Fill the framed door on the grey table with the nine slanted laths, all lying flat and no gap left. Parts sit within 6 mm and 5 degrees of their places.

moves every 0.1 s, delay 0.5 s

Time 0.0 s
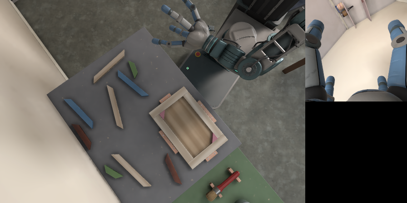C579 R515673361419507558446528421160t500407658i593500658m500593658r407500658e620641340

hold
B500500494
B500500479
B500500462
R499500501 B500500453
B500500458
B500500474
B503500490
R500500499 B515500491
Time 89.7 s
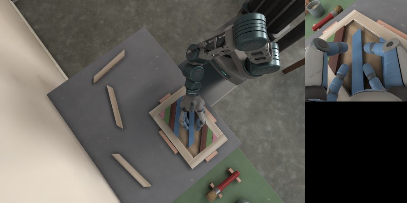C579 R547745271511561421448571547052t500464657i536500657m500536657r463500657e577654338

R511500486m500497500
R509500487
R507499489
R505499492m500497499
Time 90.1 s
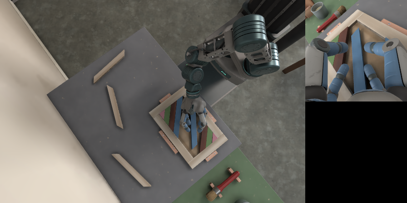C579 R550745267513561422450572548056t500464657i536500658m500539658r463500657e578654336

R504500494m500496499
R502500495
R501500496m500496499
R500500497m500496499e500503499
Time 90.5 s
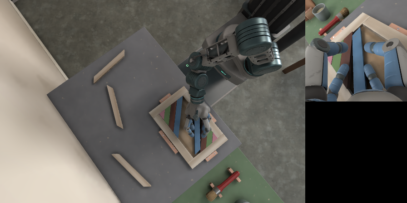C579 R554745262513561422450572548055t500464657i536500658m500538658r463500657e580653333

R499500498e501504500
hold
R500500499
hold
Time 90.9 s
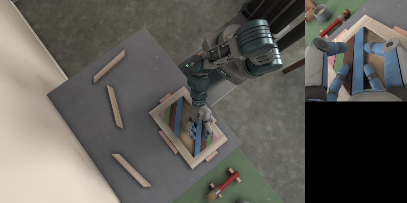C579 R556745259513561422449572547054t500464657i536500658m500537658r463500657e581653331

hold
hold
R498500500m500499500
R497499500
R497492501m500500499
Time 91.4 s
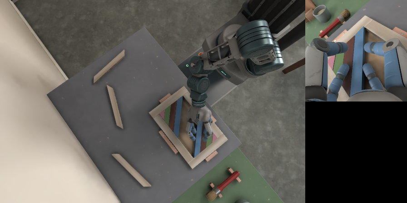C579 R555745258513561422450572548052t500464657i536500658m500535657r463500657e581654331

R495484502m500501500
R482481506500499501500m500502500
R468483510501498502500
R456488514501497503500
R451492516501497504500
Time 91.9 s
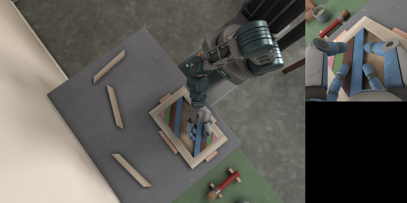C579 R555744258513561422450572547051t500464657i536500658m500534657r463500657e581654331

R448495517501497504500
R447497517501497504500
R447499516501497504500e463517506
R448500516501497504500
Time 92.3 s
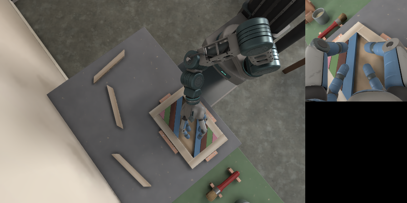C579 R545737261513562422447571547052t500464657i536500658m500536657r463500657e580652332

R449500517501497504500
R447501518501498504500
R448500517501498504500
R449500516500498505500
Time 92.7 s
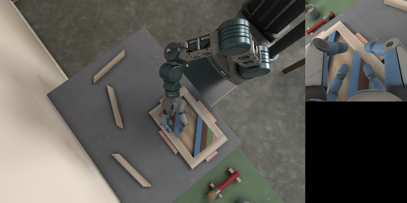C579 R523735268513564424441566546053t500464657i536500658m500536657r463500657e566655334

R448501517500497505500
R447501517501497504500
R448502517501498504500e454511517
R449503517500498505500e455507521
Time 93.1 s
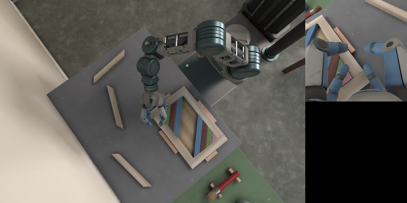C579 R498735276512566426435561544053t500464657i536500658m500536657r463500657e544664337

R452505517500498504500e458510523
R456506515500498504500e461514523
R464507511500499503500e468516520
R472508509500499503500
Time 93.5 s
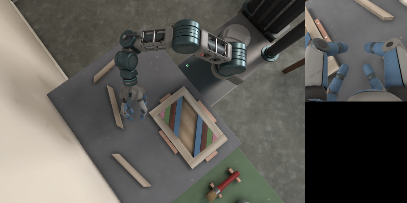C579 R479736282512568428429557542053t500464657i536500658m500536657r463500657e529669341

R483509505
R492509502
R498506500
hold
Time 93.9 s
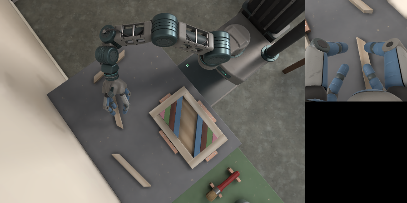C579 R459738288510569429425553540053t500464657i536500658m500536657r463500657e510674350

hold
hold
R500507500t500499500i501500500m500501500
R500515499t500500501i499500500
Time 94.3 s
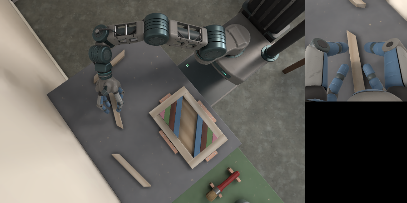C579 R453742290510570429424551539053t500464657i536500658m500536657r463500657e503681355

R500517499t500503499i494500498m500496499r504500499
R501514499t500505500i495500500m500496500r504500500
R500509500t500506500i495500500m500490501r510500501
R500505500i497500501m500497501r503500501
Rt500505500i496500500m500496500r504500500
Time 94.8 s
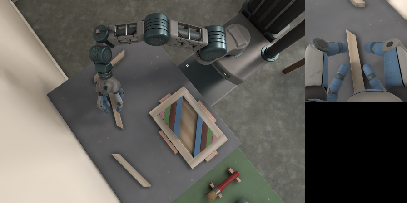C579 R453743290509569429424551540053t500464657i536500658m500536657r463500657e503681355

Rt500501499i499500499
Rt500503498i495500497m500493497r507500497
Rt500505497i491500496m500489495r511500495
Rt500506497i490500496m500487495r513500495
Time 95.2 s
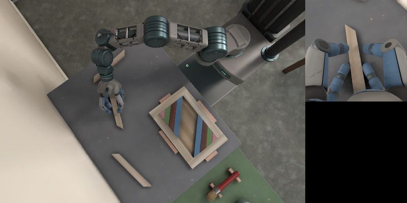C579 R453749290510569429424551540045t500468657i532500657m500532657r468500657e503683354

hold
Rt500502500i496500499
Rm500489496
hold
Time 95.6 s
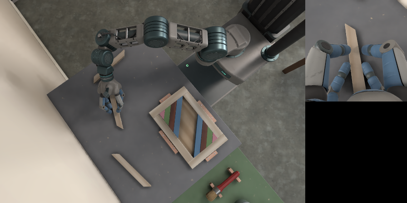C579 R453750290509569429424551540038t500472656i527500656m500529657r470500657e503683354

hold
R500491500
R501482500
R506472499
R513466497500501500500
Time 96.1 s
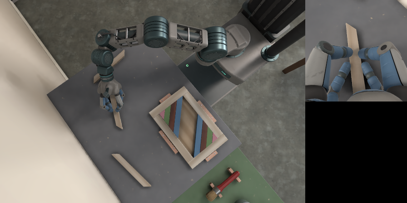C579 R453750290509569429424551540032t500477655i519500653m500528657r472500657e503683354

R527468492500503500500
R541475489500504500500
R550484487500505500500
R551491487500505500500
R552496487501505499500
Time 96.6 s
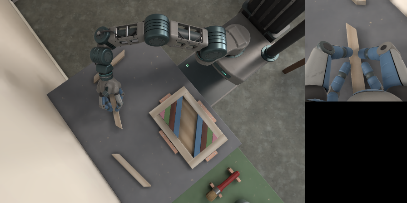C579 R454743289509569429424551540032t500478655i519500653m500528657r472500657e504680354

R553498486501505499500
R553500486501505499500
R552500487501504499500
R552500487501504500500
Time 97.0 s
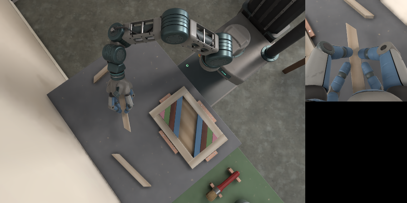C579 R469732285505569428426551544032t500478655i519500653m500528657r472500657e522662348

R552500487501505500500
R552501486501505499500
R551502487500505499500
R551504487500505499500
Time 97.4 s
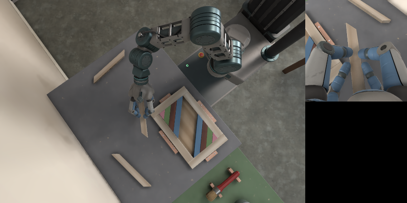C579 R491731280499569428430551550032t500478655i519500653m500528657r472500657e545650341

R551506487500505500500
R547511488501504500500e542498493
R540514490501504499500e534502494
R530517492e520502495
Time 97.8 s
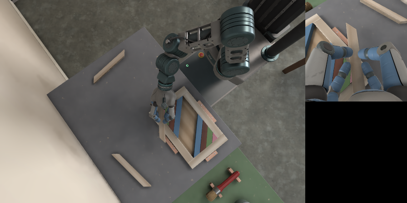C579 R513731275494570428434551555032t500478655i519500653m500528657r472500657e566644336

R520518495500502500500e506504498
R509517498e497504499
R503512499e494504499
R500506500e497503500
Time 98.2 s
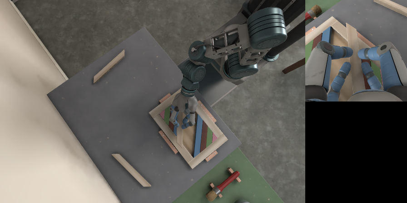C579 R534734270488569429438551560032t500478655i519500653m500528657r472500657e586641333

Re499501500
hold
hold
R500500500
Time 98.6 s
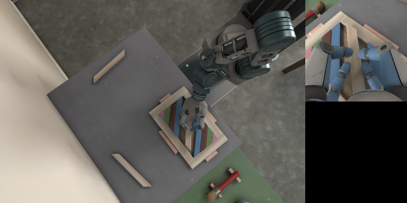C579 R543742267486570429440551562032t500478655i519500653m500528657r472500657e590643331

R500501500
R500506499500500499500
R499511498e493506499
R499512498
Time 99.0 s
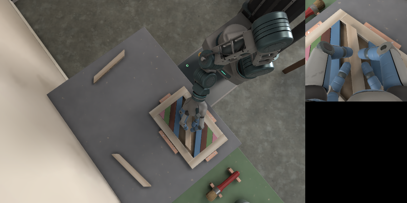C579 R543743267486570429440551562032t500478655i519500653m500528657r472500657e589643331

R500509499500500499500r511500496
Rt500498500i504500501m500493497r507500497
R499499501500500499500t500492502i511500504m500501500r499500500
R499496505499500493500t500487503i516500505m500507501r493500501e496503504
